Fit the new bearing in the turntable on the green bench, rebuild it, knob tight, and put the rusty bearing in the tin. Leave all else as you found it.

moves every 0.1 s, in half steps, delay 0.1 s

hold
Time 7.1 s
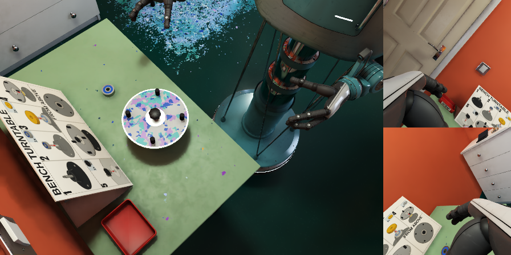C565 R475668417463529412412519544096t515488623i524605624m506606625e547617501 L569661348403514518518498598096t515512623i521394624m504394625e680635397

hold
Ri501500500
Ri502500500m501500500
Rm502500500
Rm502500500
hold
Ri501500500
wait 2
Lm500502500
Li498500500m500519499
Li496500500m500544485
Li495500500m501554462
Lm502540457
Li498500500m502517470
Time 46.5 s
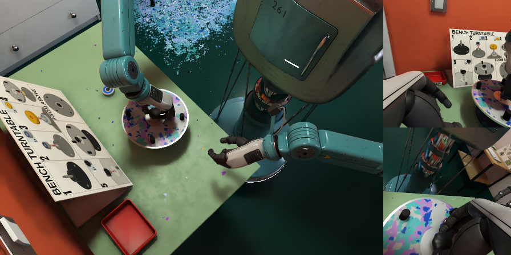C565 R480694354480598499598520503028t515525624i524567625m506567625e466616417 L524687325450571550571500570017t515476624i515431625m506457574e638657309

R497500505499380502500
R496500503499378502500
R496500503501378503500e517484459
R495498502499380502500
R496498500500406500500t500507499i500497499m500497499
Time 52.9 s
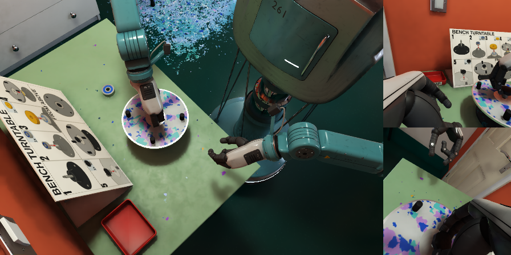C565 R479694354496599509537510408027t515525624i523567625m506566625e462608433 L524687325450571550571500570017t515476624i515431625m506457574e638657309

R500496504501410498500
R500498504501400498500
R500498504503392499500t499516496i499489497
R500496504503388499500
R498496504503386499500
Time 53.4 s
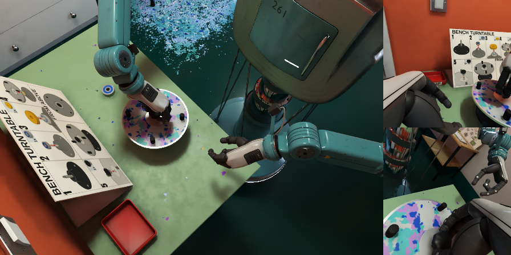C565 R480694354490599503593510466027t516525624i524567625m506566626e465618423 L524687325450571550571500570017t515476624i515431625m506457574e638657309

R498496504502386501500e530496416
R498496504501388503500
R496496503501388503500
R496496503504386502500e529480443
R497496501504386502500
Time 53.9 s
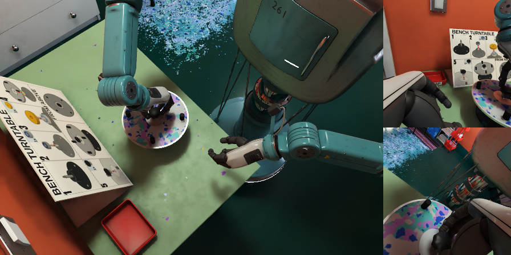C565 R480693354493599492577511563027t514525624i524567625m506566626e473618404 L524687326450571550571500570017t515476624i515431625m506457574e638658309

R497496501501388503500e513474468
R498496499500420500500
R498492499500466500500
R500490500t502516496i499491498
R500488500500500500500t502514496i499492498m500490496
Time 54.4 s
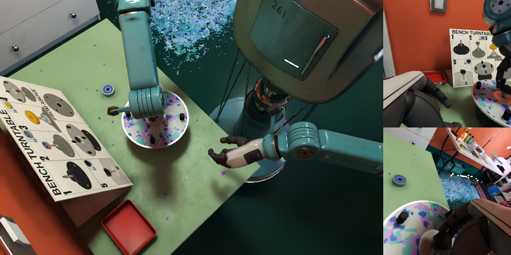C565 R479692354499599490511510599027t514524624i524566625m506566625e476613397 L524687326450571550571500570017t515476624i515431625m506457574e638657309

R502492501t502511497i499494498m500492497
hold
R500498500t501513498
hold
hold
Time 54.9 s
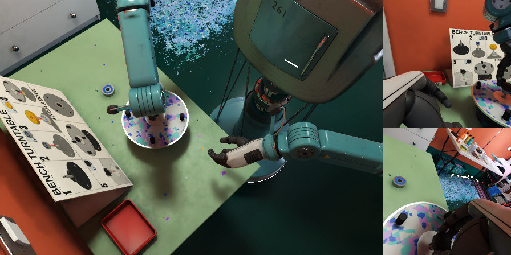C565 R479690354499599490511511599027t515523624i524566625m506565625e475612397 L524687326450571550571500570017t515476624i515431625m506457574e638657309

R500488504500510500500
R498472508500526500500
R494468519500546500500
R491474534500564500500e471488546
R486484547500582500500t501513497e464492567
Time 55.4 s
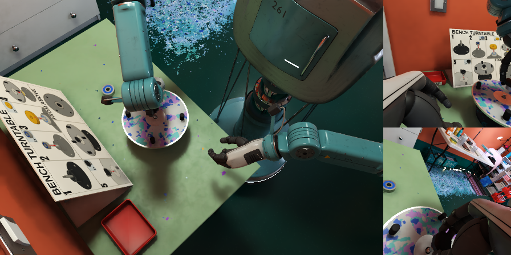C565 R479686356497599490528511595027t515523624i524566625m506565625e473611401 L524687326450571550571500570017t515476624i515431625m506457574e638657309

R483492557500596500500t501515496m500492497e460498587
R480496562501602498500t501517496i498493499m500491497e462502604
R480496562501604498500t501519495i498492498m500490496e469500615
R480498562501604498500i498491498e478496625
R480500562500606500500e488494628
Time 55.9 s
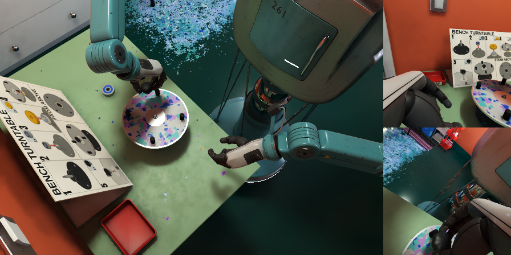C565 R474683371490599496591511541027t515524624i524566625m506565625e463610425 L524687325450571550571500570017t515476624i515431625m506457574e638657309

R480502562500606500500e499492632
R479502564500604500500e510488628
R479504564501604498500e521488625
R478506561498604499500e531486619
R482530550498604499500
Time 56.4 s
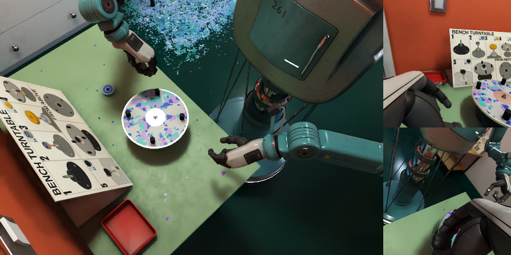C565 R468684388490599506585511448027t515524624i524566625m507565625e463607459 L524687326450571550571500570017t515476624i515431625m506457574e638657309

R488556535500602500500
R493574521500590500500
R495576509500574500500
R498574504500566500500
R499572502500562500500
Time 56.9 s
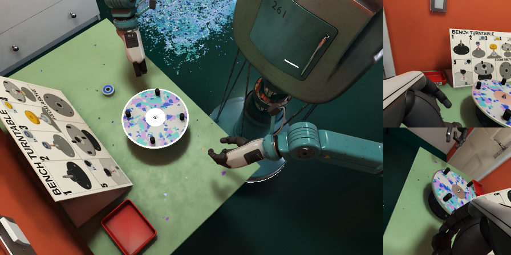C565 R465698397498599511516511402027t515524624i524566625m507565625e469608474 L524687326450571550571500570017t515476624i515431625m506457574e638658309

R501570503497560501500
R499558502499546502500
R497542501499526502500
R496532498499512502500
R501526498t501513497i499494498m499492497
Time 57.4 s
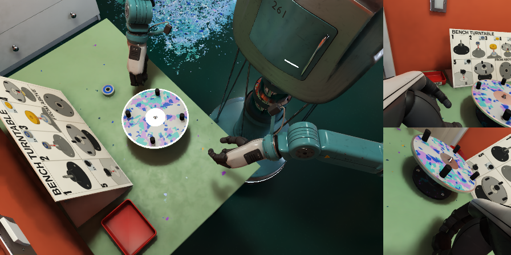C565 R465714397504599510472511405027t515524624i524566625m507565625e471618472 L524687326450571550571500570017t515476624i515431625m506457574e638658309

R500516500t500506499i500497499m500497499
Rt500499500i500501500m501500500
Rt500499500i500501500m501501500
Rt500499500i500502500m500502500
Rt500499500i500502500m500503500
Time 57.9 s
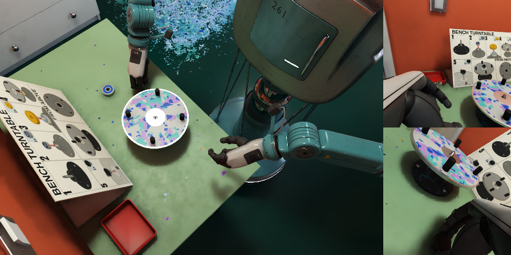C565 R465717397503599509470510405030t515521624i524567625m507566625e471620471 L524687326450571550571500570017t515476624i515431625m506457574e638658309

Rt500496500i500505500m500505500
Rt500494500i500508500m500509500
Rt500496500
Rt501499500
hold
